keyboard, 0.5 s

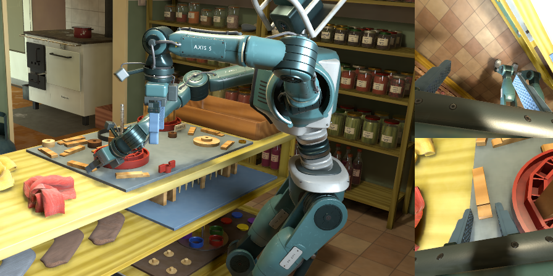R -342 617 1611, -68 64 36, 47 0 88, 40. L -98 346 1155, 0 100 0, 2 0 100, 110. Base. Camera 1446, 2 29 96, 100 -6 0

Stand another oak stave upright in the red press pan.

R> x40
